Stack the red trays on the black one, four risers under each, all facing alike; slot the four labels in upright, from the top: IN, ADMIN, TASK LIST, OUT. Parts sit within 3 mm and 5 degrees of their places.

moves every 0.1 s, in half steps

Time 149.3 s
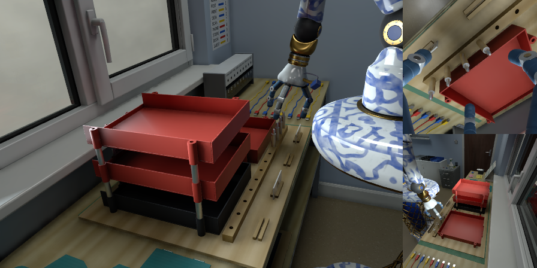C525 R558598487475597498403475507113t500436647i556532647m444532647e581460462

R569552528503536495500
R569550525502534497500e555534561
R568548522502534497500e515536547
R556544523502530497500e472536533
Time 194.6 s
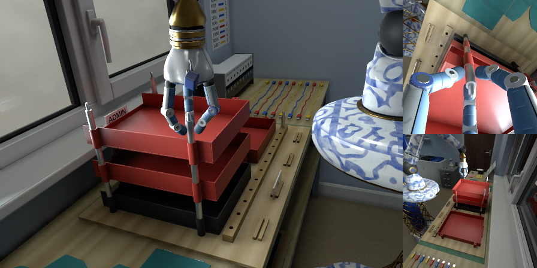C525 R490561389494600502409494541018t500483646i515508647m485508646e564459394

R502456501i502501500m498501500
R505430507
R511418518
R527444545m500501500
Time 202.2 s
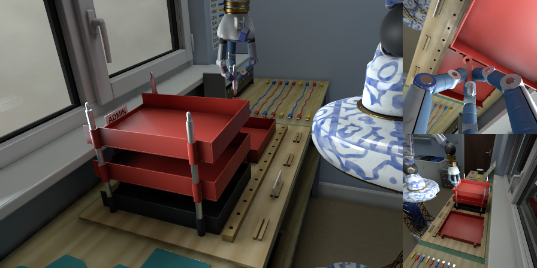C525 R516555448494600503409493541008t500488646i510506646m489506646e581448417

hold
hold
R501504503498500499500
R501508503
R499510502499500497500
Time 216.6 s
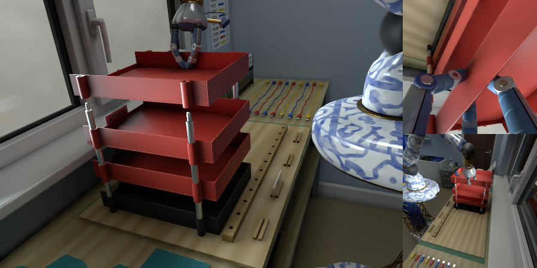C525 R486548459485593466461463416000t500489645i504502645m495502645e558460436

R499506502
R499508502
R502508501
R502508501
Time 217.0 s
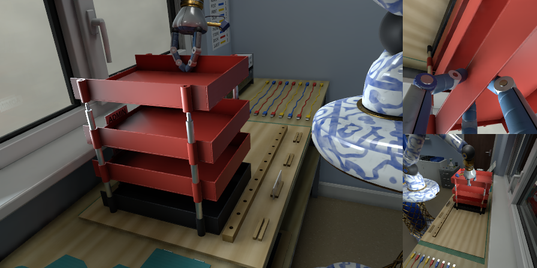C525 R486550459485593466461463416000t500489645i504502645m495502645e557461436

R502508501
R500508500
R501508498
R501508498
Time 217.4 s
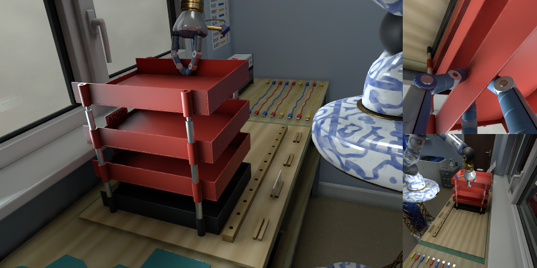C525 R486552459485593466461463416000t500489645i504502645m495502645e556461437

R502508501
R502508501
R500506500
R500502500
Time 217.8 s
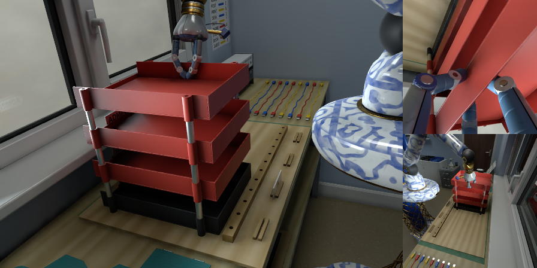C525 R486554459485593466461463416000t500489645i504502645m495502645e555462437

hold
hold
R500500500500500500500t500525483i468482469m530483470
Rt500514492i482490485m517491486
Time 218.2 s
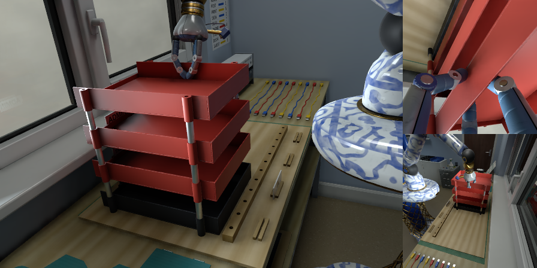C525 R486555459485593467461464415000t500489645i504502645m495502645e555462437

Rt500501499i502501498m499502498
Rt500496501i510506501m492506501
Rt500495502i511506501m491506502
Rt500495502i510505502m491504502
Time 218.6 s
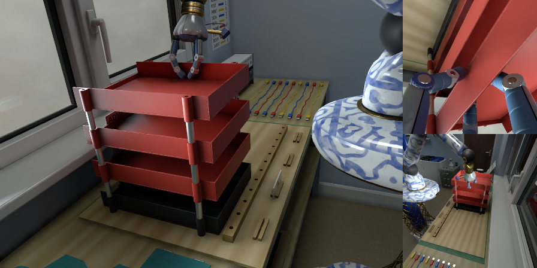C525 R486554459485593466461463416014t500484646i513508646m488508646e555462437

R500488500t500494501i508504501m493503501
R500466500t500490500i508505500m491505500
R508442502500502500500t500486500i511506500m488507500
R517424507500506500500t500484500i514508500m486508500
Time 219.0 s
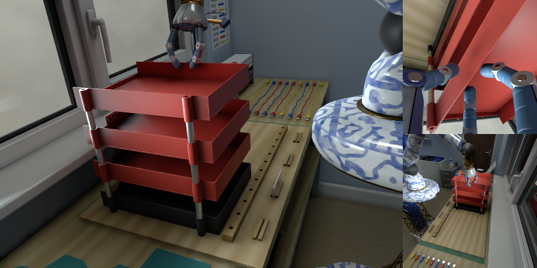C525 R487546459484593466460463416038t500472647i523513646m477513647e558460436

R538438519499516497500t500483500i516509500m484509500
R563480535499526497500t500483500i516509500m484509500
R580514545500534496500t500482500i516509500m483510500
R585528546500536496500t500482500i516509500m483510500
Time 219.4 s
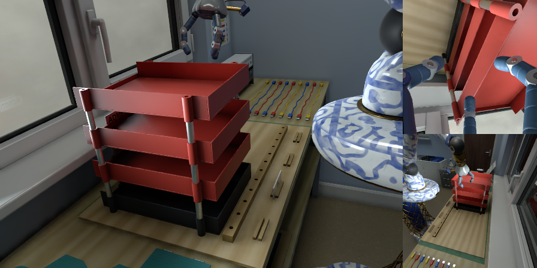C525 R500543467480593470443464426082t500450647i542524647m458524647e568454435

R583536540502536497500t500482500i517510500m483510500
R579542535503534495500
R576550529501534494500
R571560524501536494500
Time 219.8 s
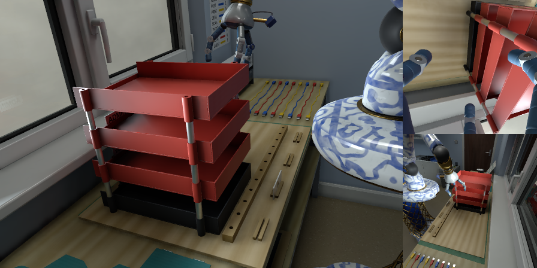C525 R515551473476594476427466441112t500436647i555532647m444532647e576451435

R571566522503536495500
R570568519503534495500
R568568518503534495500
R566570517501536494500e489508512
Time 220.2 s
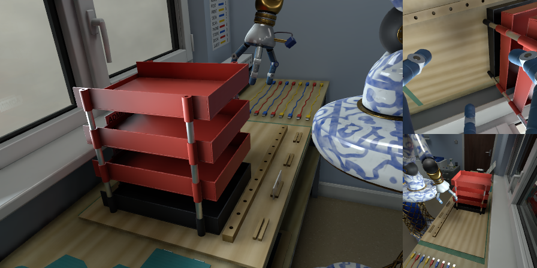C525 R530566478473595484413469462114t500436647i556532647m444533647e578451437

R568572518501536494500
R568570518503536495500
R568570518502536497500
R568570518503536495500
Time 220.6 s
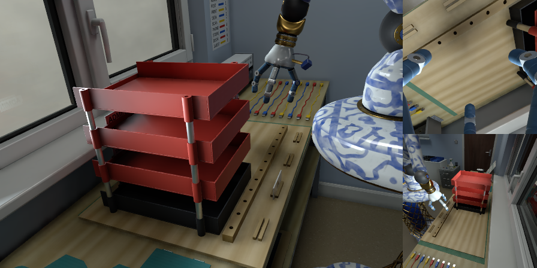C525 R547583482473596493404473491114t500436647i556532647m444533647e574454443

R568570518503534495500
R569572516503536495500
R568572518503536495500e495534570
R568570518503536495500e496540571
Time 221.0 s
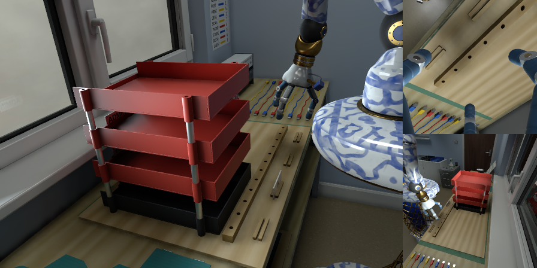C525 R562599486476597501404476516114t500435647i556532647m444533647e573460457

R566568517500534496500e495546570
R565564516502534497500
R553554516502528497500
R540542511502522497500
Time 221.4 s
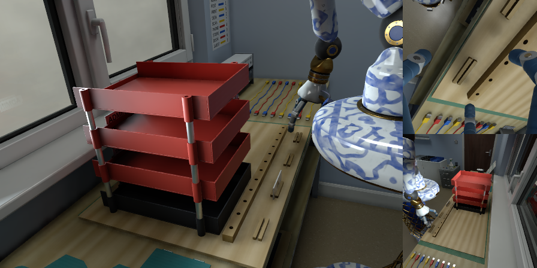C525 R574612490480598506410479537114t500435647i556533647m444533647e571471471

R524524507502514497500
R511508504
hold
hold
hold
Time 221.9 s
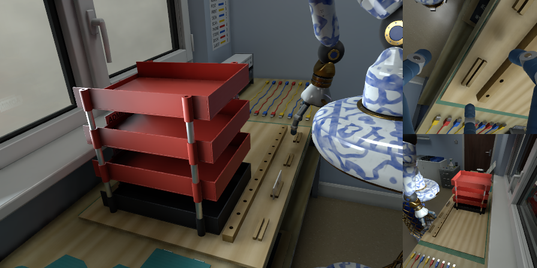C525 R577614490481598508411480541114t500435647i556533647m444533647e570474474

R498500499
hold
B500504500
B500512500
B500521500
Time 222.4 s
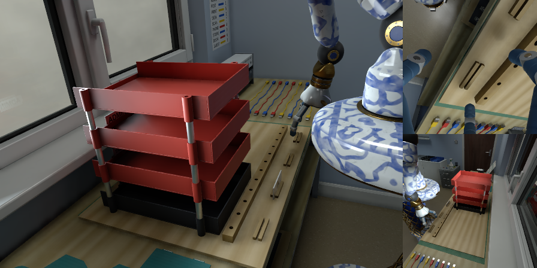C525 R575614487481598508411480541114t500435647i556533647m444533647e568474472

B500528500
B500535500
B500542501
B500547501
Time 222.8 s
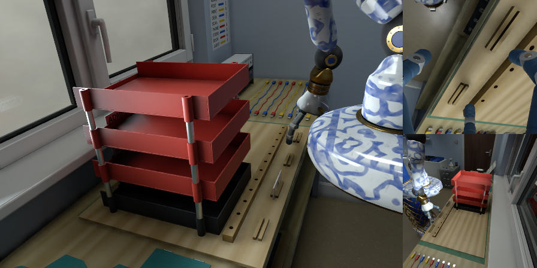C525 R569614475481598508411480541114t500435647i556533647m444533647e562474458

B500551500
B500554500
B500554500
B499554501
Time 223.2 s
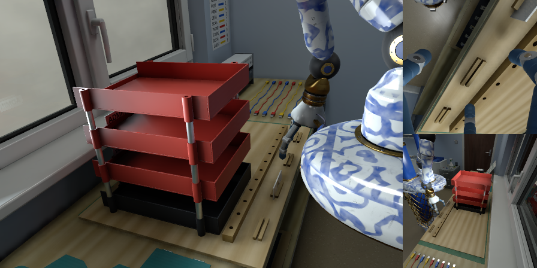C525 R560614454481598508411480541114t500435647i556533647m444533647e553474438

B499553501
B500550500
B500546500
B500541500
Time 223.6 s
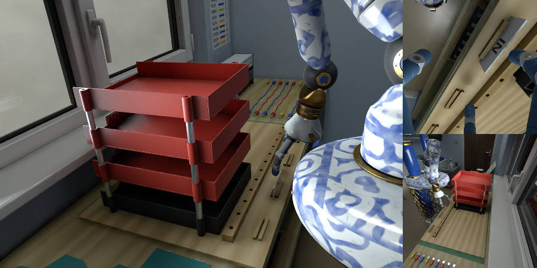C525 R550614432481598508411480541114t500435647i556533647m444533647e544474418

B500534501
B500527500
B500519500
B500511500
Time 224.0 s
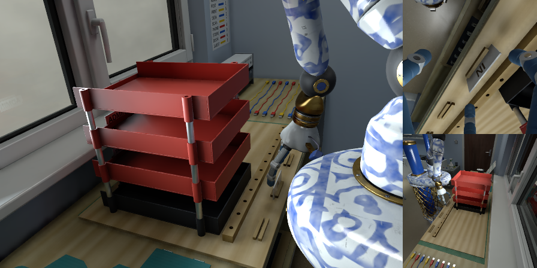C525 R545614422481598508411480541114t500435647i556532647m444533647e538474406

hold
hold
hold
hold
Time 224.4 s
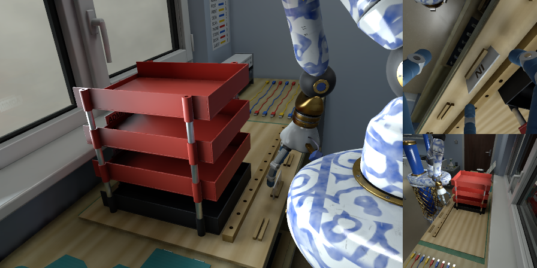C525 R545614422481598508411480541114t500435647i556533647m444533647e538474406

R501514498
R503528499e469534515
R503532499e456544512
R501526498e458540506
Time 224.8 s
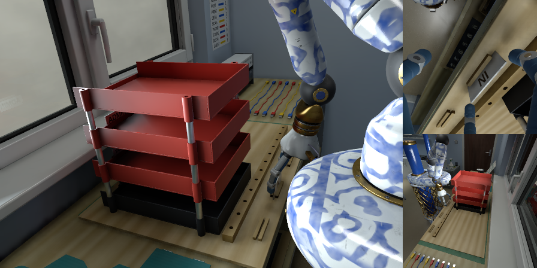C525 R546620422481598508411480541114t500435647i556533647m444533647e533480408

R501516498e472526500
hold
hold
Rt500504500i498499500m502499500
Rt500505500i496498500m504498500
